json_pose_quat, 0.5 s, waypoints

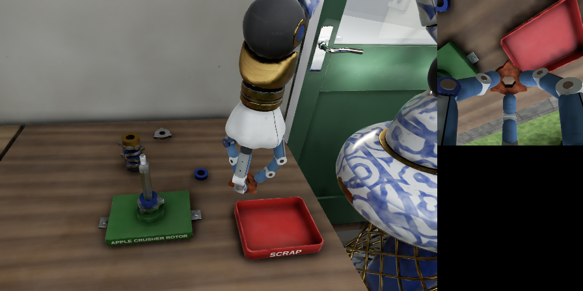R 444 49 140, 1 0 -100, -49 87 -1, 29, tips 0 -23 145, 20 11 145, -20 11 145. Base. Camera 562 390 478, -15 -78 -61, -99 14 6
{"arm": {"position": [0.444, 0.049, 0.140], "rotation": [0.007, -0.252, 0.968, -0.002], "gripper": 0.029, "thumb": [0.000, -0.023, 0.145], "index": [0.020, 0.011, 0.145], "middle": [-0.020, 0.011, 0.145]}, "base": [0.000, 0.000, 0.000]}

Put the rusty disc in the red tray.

{"arm": {"position": [0.371, 0.063, 0.077], "rotation": [0.004, -0.252, 0.968, 0.000], "gripper": 0.014, "thumb": [0.000, -0.016, 0.141], "index": [0.009, 0.005, 0.139], "middle": [-0.007, 0.004, 0.139]}}
